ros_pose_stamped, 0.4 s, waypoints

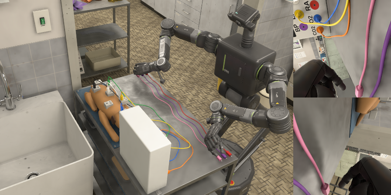R 389 -508 40, -18 -82 -54, 98 -20 -2, 10, tips 15 29 125, 15 64 125, 7 44 74, -10 40 66, -22 39 60. L 469 298 41, 8 84 -54, -99 10 2, 10, tips 15 -29 124, 15 -65 125, 6 -43 74, -10 -40 66, -21 -39 59. Base. Camera 1389 915 1141, -48 -64 -60, -81 58 4
right_pose: {position: {x: 0.3894, y: -0.5077, z: 0.0399}, orientation: {x: 0.677, y: 0.560, z: -0.375, w: 0.295}}
right_gripper: {position: 0.0098}
right_thumb: {thumb_x: 0.0149, thumb_y: 0.0291, thumb_z: 0.1246}
right_index: {index_x: 0.0152, index_y: 0.0641, index_z: 0.1252}
right_middle: {middle_x: 0.0065, middle_y: 0.0437, middle_z: 0.0743}
right_ring: {ring_x: -0.0100, ring_y: 0.0400, ring_z: 0.0662}
right_little: {little_x: -0.0217, little_y: 0.0393, little_z: 0.0595}
left_pose: {position: {x: 0.4695, y: 0.2976, z: 0.0412}, orientation: {x: -0.585, y: 0.653, z: 0.328, w: 0.351}}
left_gripper: {position: 0.0098}
left_thumb: {thumb_x: 0.0150, thumb_y: -0.0291, thumb_z: 0.1243}
left_index: {index_x: 0.0153, index_y: -0.0646, index_z: 0.1254}
left_middle: {middle_x: 0.0059, middle_y: -0.0432, middle_z: 0.0738}
left_ring: {ring_x: -0.0096, ring_y: -0.0405, ring_z: 0.0658}
left_little: {little_x: -0.0210, little_y: -0.0392, little_z: 0.0592}
base: {forward: 0.0000, left: 0.0000, turn_left: 0.000}

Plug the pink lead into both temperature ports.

right_pose: {position: {x: 0.3915, y: -0.5075, z: 0.0206}, orientation: {x: 0.677, y: 0.560, z: -0.375, w: 0.295}}
right_gripper: {position: 0.0099}
right_thumb: {thumb_x: 0.0148, thumb_y: 0.0291, thumb_z: 0.1247}
right_index: {index_x: 0.0151, index_y: 0.0646, index_z: 0.1253}
right_middle: {middle_x: 0.0065, middle_y: 0.0436, middle_z: 0.0743}
right_ring: {ring_x: -0.0100, ring_y: 0.0400, ring_z: 0.0666}
right_little: {little_x: -0.0215, little_y: 0.0393, little_z: 0.0596}
left_pose: {position: {x: 0.4719, y: 0.2978, z: 0.0214}, orientation: {x: -0.586, y: 0.655, z: 0.326, w: 0.349}}
left_thumb: {thumb_x: 0.0145, thumb_y: -0.0285, thumb_z: 0.1247}
left_index: {index_x: 0.0150, index_y: -0.0647, index_z: 0.1254}
left_middle: {middle_x: 0.0062, middle_y: -0.0433, middle_z: 0.0736}
left_ring: {ring_x: -0.0097, ring_y: -0.0400, ring_z: 0.0653}
left_little: {little_x: -0.0211, little_y: -0.0392, little_z: 0.0590}
base: {forward: 0.0001, left: 0.0000, turn_left: 0.000}
